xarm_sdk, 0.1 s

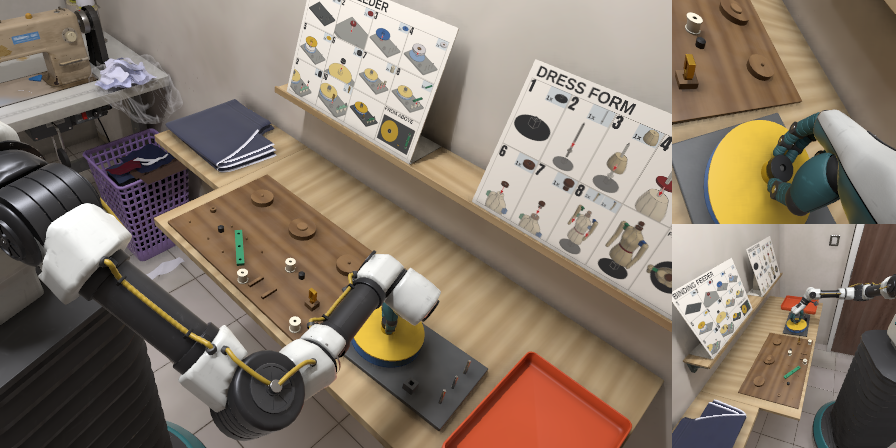R 426 -500 72, 0 0 -100, 91 41 0, 23, tips 15 29 124, 24 67 125, 6 68 125, -10 40 61, -21 40 55. Base. Camera -245 -697 919, 67 34 -66, 51 -86 8
arm.set_servo_cartesian([426.5, -500.0, 72.3, -179.8, -0.1, 114.3])
arm.set_gripper_position(205)
arm.move_thumb(14.8, 28.9, 123.7)
arm.move_index(24.0, 66.6, 124.9)
arm.move_middle(6.1, 67.6, 124.8)
arm.move_ring(-9.6, 40.0, 61.3)
arm.move_little(-20.8, 40.0, 54.8)
base.move(0.0, 0.0, 0.0)

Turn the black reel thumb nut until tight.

arm.set_servo_cartesian([426.8, -500.0, 72.7, -179.8, -0.2, 102.3])
arm.set_gripper_position(76)
arm.move_thumb(15.8, 38.9, 120.7)
arm.move_index(23.0, 61.5, 123.9)
arm.move_middle(6.1, 62.6, 122.8)
arm.move_ring(-9.6, 40.0, 59.4)
arm.move_little(-20.4, 40.2, 54.3)
base.move(0.0, -0.1, 0.0)
